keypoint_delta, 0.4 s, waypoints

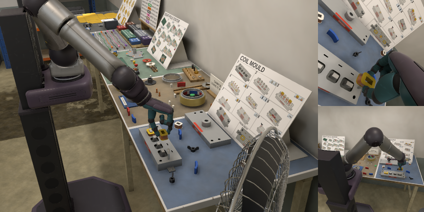R -8 585 931, 6 98 -21, 96 0 27, 12, tips 15 28 124, 16 64 125, 7 45 62, -10 43 56, -22 41 51. Base. Camera 706, -2 46 89, 100 4 0

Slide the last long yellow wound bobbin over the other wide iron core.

R494540499515500506491500501t501514496i501487496m500500500r500500500l500500500 B500500500
